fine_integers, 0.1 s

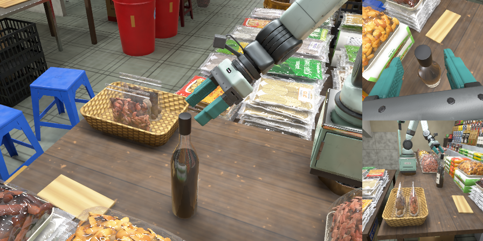R 308 -403 345, 48 -61 -63, -79 -61 0, 66. Camera 874 -191 757, -74 -33 -59, -40 91 0
30767,-40306,34454,22830,-11170,10843,6594

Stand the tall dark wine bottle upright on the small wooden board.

32274,-42362,31155,22837,-11157,10852,5786
